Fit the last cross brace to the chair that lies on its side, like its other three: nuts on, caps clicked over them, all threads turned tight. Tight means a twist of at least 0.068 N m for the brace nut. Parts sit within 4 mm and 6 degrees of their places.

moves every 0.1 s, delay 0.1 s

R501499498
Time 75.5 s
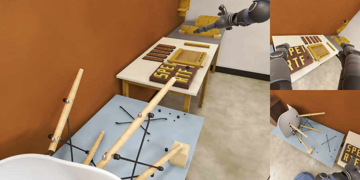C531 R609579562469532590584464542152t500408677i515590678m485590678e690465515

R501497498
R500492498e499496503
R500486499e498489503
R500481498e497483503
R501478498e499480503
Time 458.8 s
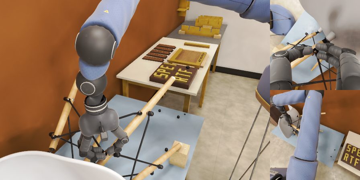C531 R479633370505600501404505474008t500483659i515512658m485516661e509509465

Ri500502501
hold
hold
R501499499500481500500
R502499499499461501500
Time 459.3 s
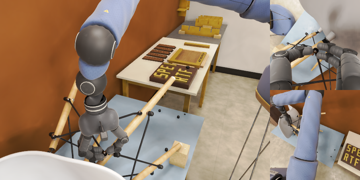C531 R479633370505600502407505464009t500484658i515514660m485515661e509508464

R503498500498453501500e503485493
R503498502498452500500
R503498502498452500500e504484494
R503499502499452500500
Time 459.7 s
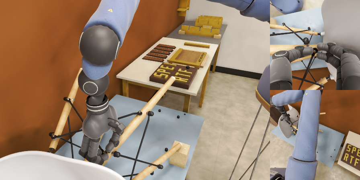C531 R480633370503600502451503413009t500484658i515514660m485515661e511501463

R502498502499452499500e505483492
R502498502499452499500
R501498502499452499500e505484491
R501499503499452499500
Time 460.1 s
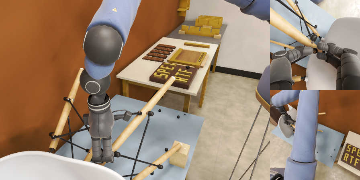C531 R480632371503600502519502402009t500484658i515514660m485515661e513493459

R501499503500453502500e507481487
R501499502501456505500
R501498500501471505500
hold
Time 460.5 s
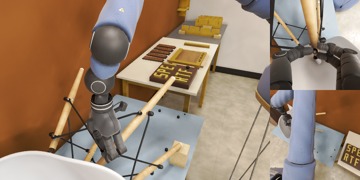C531 R480632373497600504570505429009t500484658i515514660m485515661e516485455

hold
R500499500500500500500
hold
hold
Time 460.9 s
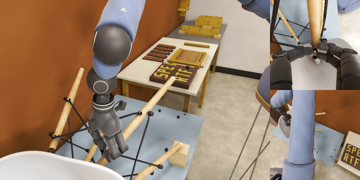C531 R480632373496600504571505430009t500484658i515514660m485515661e516485455

hold
Rt500504500i500496500m500495499
R502499499t500505500
Ri500496500m500495500
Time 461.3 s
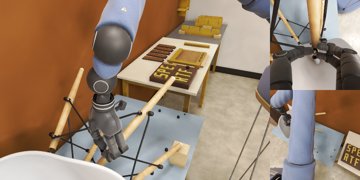C531 R480632373496600504571505430003t500487658i515512660m485512660e516485455

Rt500504500i500495500m500500501
Rt500504500m500501500
Rt500501499i500499499m500498498
Rt500505496i500497497m500493496
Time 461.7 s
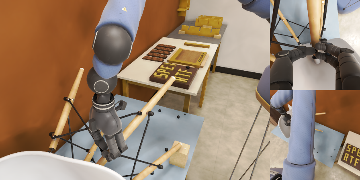C531 R480632373496600504571505430000t500490659i515508660m485512660e516485455

Rt500509493i500494495m500489494
Rt500511492i500492496m500488494
Rt500512492m500487494
hold
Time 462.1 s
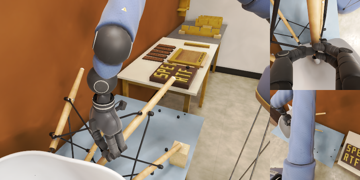C531 R480632373496600504571505430000t500490658i515502656m485512661e516485455

Rt500513492i500496498m500486493
hold
Rt500510494i500497499m500489495
Rt500503498i500499499m500496498
Rt500499500i500501500m500501500
Rt500497500i500502500m500502500
Rt500496500i500504500m500504500
Rt500495500i500508501
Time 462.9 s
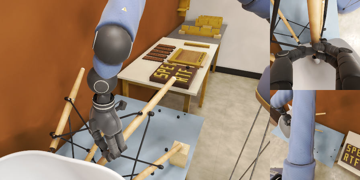C531 R480632373496600504571505430000t500488658i515504657m485514661e516485455

R501499499m500501500
Rt500497500i500505501
Rt500499500i500504502
Ri500503502
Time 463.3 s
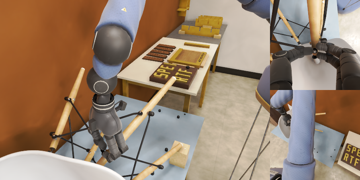C531 R480632373496600504571505430008t500483658i515512659m485515661e516485455

hold
Ri500502501
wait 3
R502499500500499500500
hold
hold
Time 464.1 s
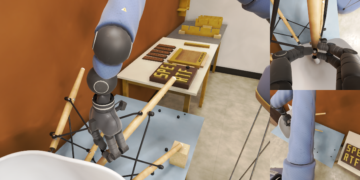C531 R480633373496600504572505430009t500483658i515514660m485515661e516485455

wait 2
Rt500504500i500496500m500495499
Rt500505500m500494499
Rt500505500i500495500
Rt500499500i500495500m500499500
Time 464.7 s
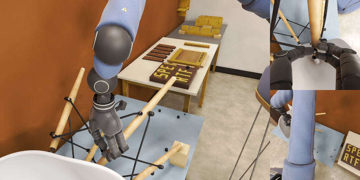C531 R480632373496600504572505431003t500486659i515511660m485512660e516485455

Rt500502498i500499499m500498498
Rt500507495i500496497m500494496
Rt500512493i500494495m500490494
Rt500513492i500493496m500488494
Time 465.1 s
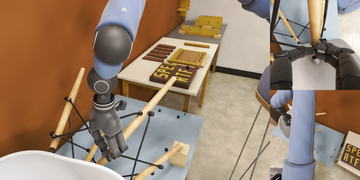C531 R480633373496600504572505431000t500487658i515507658m485512660e516485455

Rt500513492i500494497m500487493
Rt500513492i500496499m500486493
Rm500485493
Rt500514491
Ri500497499
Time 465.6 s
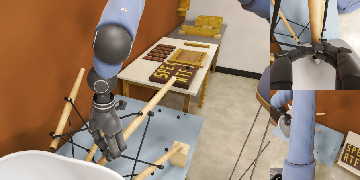C531 R480632373496600503572505430000t500488659i515501656m485512661e516485456

R502500498500501500500
R502500498500508500500
R502500498500515500500
R502500498501518500500
R501500498501518500500e496508498
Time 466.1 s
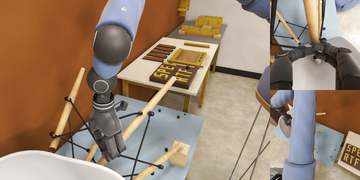C531 R480632373497600504561505421000t500488659i515501656m485513661e515488456

R501500498500512500500
hold
hold
hold
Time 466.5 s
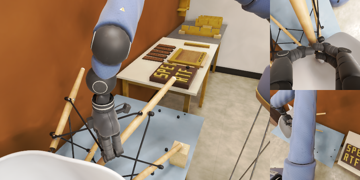C531 R480632373498600504550505414000t500488659i515501656m485513661e515488457

R501500498501507500500
R501500498501514500500
R501500498500518500500t500514491m500484492
R501500498500518501500
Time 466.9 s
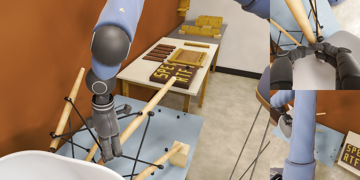C531 R480632372498600505539505408000t500488659i515501656m485513661e514490457

R501500498500518501500e497508499
R501500498501516500500
R501500498501511500500
hold
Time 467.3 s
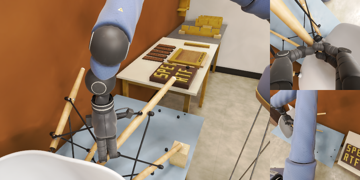C531 R481632372499600505516505401000t500488659i515501656m485513661e513492457

R501501499500501500500
hold
R501500498500501500500
R501501498500507500500
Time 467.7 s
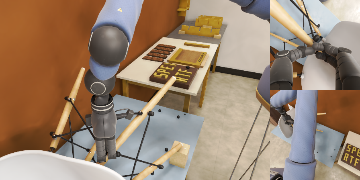C531 R481632372499600505513505401000t500488659i515501656m485513661e513492458

R501501497500513500500
R501501497500517500500
R501501497500518500500
R501500498500518500500e497509500
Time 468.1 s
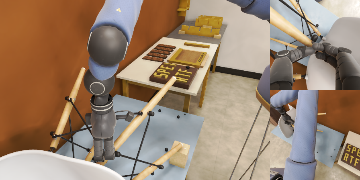C531 R481632372500600505495505400000t500488659i515501656m485513661e512496459

R501501498500517500500
R501501498501511500500
hold
hold
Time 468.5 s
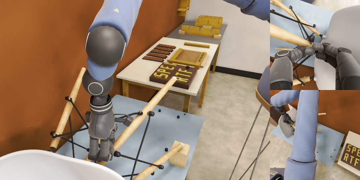C531 R481632371501600505476505403000t500488659i515501656m485513661e512497459

R501500498500506500500
R501500498500512500500
R500501498500515500500
R500501498500516500500
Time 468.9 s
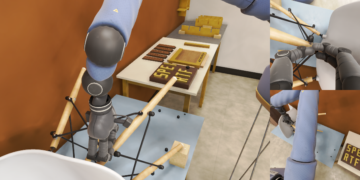C531 R481632371501600505465505406000t500488659i515501656m485513661e511499460

R500500499500516500500e498508502
R500500499500515500500t500514491i500496498m500483491
R501500499500509500500
hold
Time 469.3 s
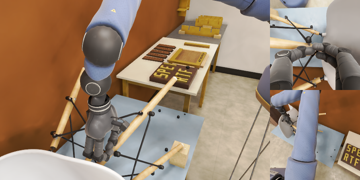C531 R480632371503600504446505416000t500488659i515501656m485513662e511501461

R501500498500501500500
hold
hold
R501501498500503500500
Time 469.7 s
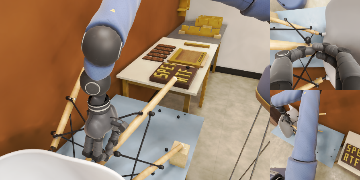C531 R480632371503600504445505417000t500488659i515501656m485513662e511501461

R501501498500507500500
R500501498500508500500
R500501499500508500500
R501501499500508500500
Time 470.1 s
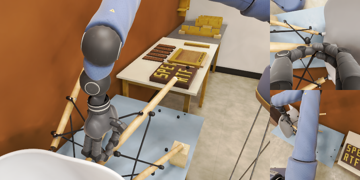C531 R480632371503600504438505421000t500488659i515501656m485513662e510503462

R501501499500509500500
R501501499500509500500
R501501499501508500500
R501501499501505500500m500482490e499502497
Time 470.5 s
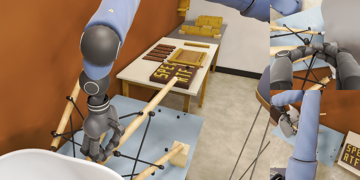C531 R480632371503600503429505429000t500488659i515501656m485513662e510504463

hold
hold
hold
R501499499
hold
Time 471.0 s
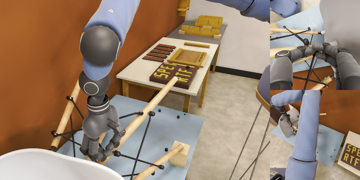C531 R480632371504600504427505431000t500488659i515501656m485513662e510503462

hold
hold
R501499499
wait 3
Rt500510494i500498499m500487493
R501500498t500503498i500499499m500496498
Rt500499500i500501500m500501500
Rt500498500i500502500m500503500
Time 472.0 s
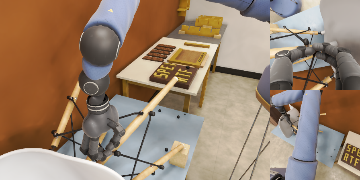C531 R480632371503600504427505432000t500488660i515501656m485513662e510504462

R501500498t500496500i500504500m500504500
Rt500496499i500510501m500504499
Ri500511502m500501499
Ri500509503m500499499
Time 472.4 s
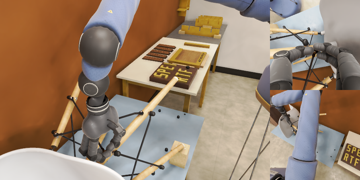C531 R480633371504600504427505432006t500484659i515508657m485516661e510504462

hold
hold
R501497499i500501501
R501495499
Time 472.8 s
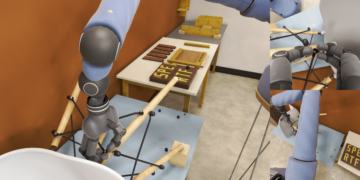C531 R480632371504600504427505432009t500483659i515514660m485515661e510504462

R502491499t500501500
R502488499t500497500i500504500m500503499
R501484500t500497500
R501478503
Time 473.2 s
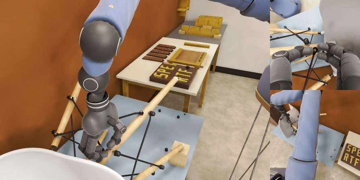C531 R480627371503600504427505432014t500481659i515517660m485518660e511501463

R501469509499501501500m500501500e507482515
R501461517498501504500
R503456531496503509500
R506459544494506513500e522478568
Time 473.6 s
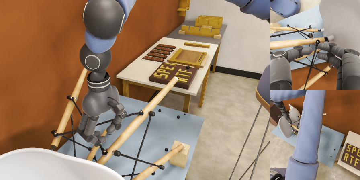C531 R480613378497600501426498433015t500480659i515518660m485518660e516492476

R509468552493507516500e526485577
R511476553493507519500e529491577
R513486554493508520500e531499575
R516492558493509521500e534505574
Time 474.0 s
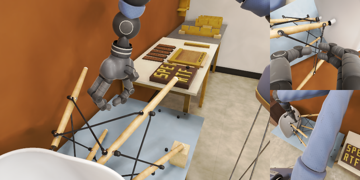C531 R483603401470595492423471443015t500480659i515518660m485518660e528486508

R520498560494510519500e534512570
R523502560495511515500e533515561
R524506559497512508500e532515553
R525510558499512501500e531514547
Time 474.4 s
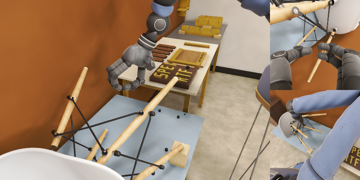C531 R492603427448585491424450458015t500480659i515518660m485518660e543491534

R525513556500513495500e530514542
R526515555501513491500e531515541
R528518553500513489500e532518538
R530521552500514489500e532520538
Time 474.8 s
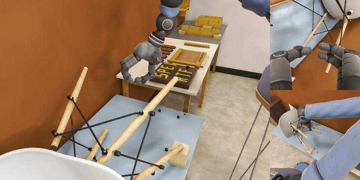C531 R503610451456590499414457474015t500480659i515518660m485518660e556497551

R531523551500515489500e532522536
R533525550499515490500e535527535
R533526547499514491500e538528536
R534527546499514492500e539530533
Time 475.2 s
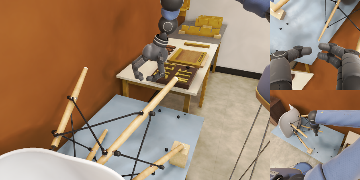C531 R516621472469595504405469493015t500480659i515518660m485518660e571506566

R535529545499514493500e543533534
R536531543499514494500e546535533
R536532542499514495500e548535530
R537533540499514496500
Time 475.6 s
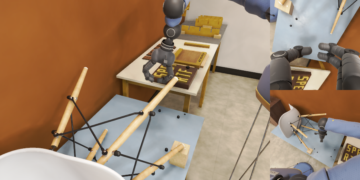C531 R531635492478597507404478514015t500480659i515518660m485518660e590520579

R537533538500513498500
R538535537500513498500
R537536536500512498500
R538538535500512498500
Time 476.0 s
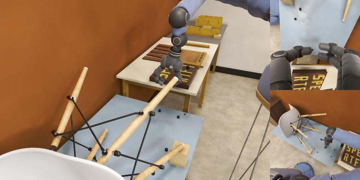C531 R547650508483598509407481532015t500480659i515518660m485518660e613536589

R538539533500511497500
R537539532500511496500
R537541531500510495500e551524505
R537543530499509494500e549523503
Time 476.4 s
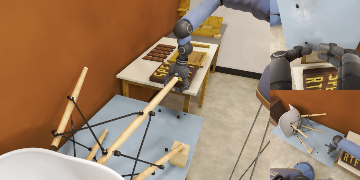C531 R563668522490599511412486546015t500480659i515518660m485518660e634547592

R536544527498508494500e542519500
R535546526498508494500e535513500
R532547524498505495500e528510499
R529547521498502496500e518505499
